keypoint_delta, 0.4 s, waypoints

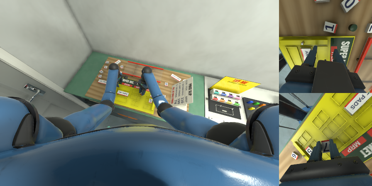R 22 763 382, -15 93 -34, -62 18 77, 27. L -197 783 493, 0 100 0, 47 0 88, 54. Base. Camera 1667, 0 90 44, 100 0 0

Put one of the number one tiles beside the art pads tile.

R435528462497477467484462423 L443499532502501500497501502 B500500500
